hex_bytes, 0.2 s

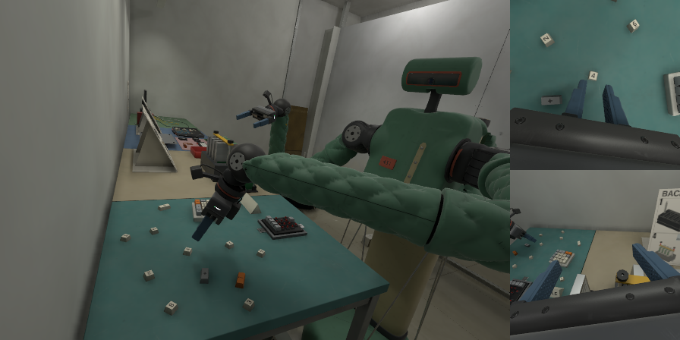R -19 96 1053, -73 35 -59, -66 -12 74, 110. L -85 324 515, -43 90 3, 8 0 100, 26. Base. Camera 391, 4 28 96, 99 -15 0

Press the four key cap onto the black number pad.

8008008008008008000008257F986E800800800C30800800800
